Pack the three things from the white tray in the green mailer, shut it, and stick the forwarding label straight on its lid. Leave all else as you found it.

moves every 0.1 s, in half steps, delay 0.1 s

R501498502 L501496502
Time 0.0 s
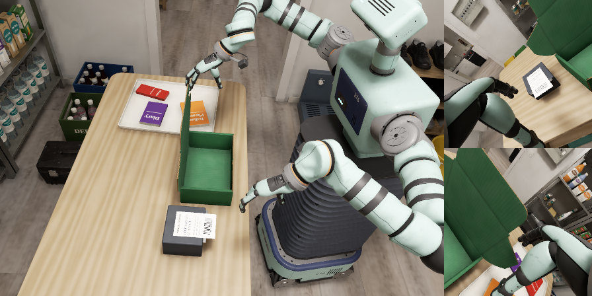C548 R498667463500600500402500482080t513490603i518589604m503590605e542627539 L538676362500600500598500518081t513510603i518411604m503410605e620646321

R504498501
R506498501497500497500
R510500500492502492500
R516504500489504487500e502504509
R523506499484506482500e505502514
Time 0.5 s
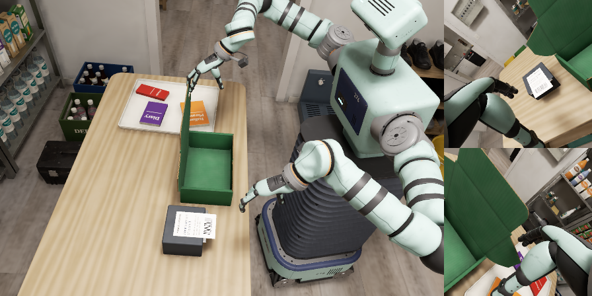C548 R499668462505600496402504483080t513490603i518589604m503590605e542628540 L538676362500600500598500518081t513510603i518411604m503410605e620646321

R529506499477508476500e508504520
R535504498472510471500e509510525 L504498501
R540500495467512466500e510510527
R545494492464516461500e512508527
R547488493459520455500e515510532
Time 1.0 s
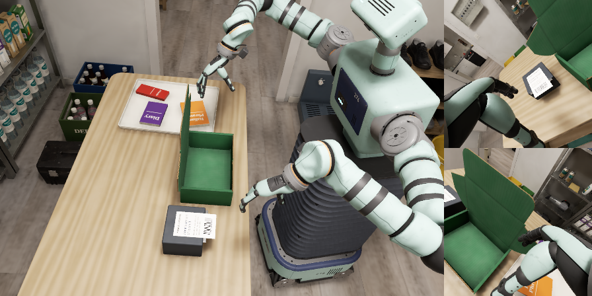C548 R510669459532589466405530489080t513490603i518589604m503590605e545629547 L538676362500600500598500518081t513510603i518411604m503410605e620646321

R549476491454524450500e518508535
R550464489452528443500e520512538
R545450492449532437500e522508538
R536438494446536432500e525510541
R527424498443540427500e529510542
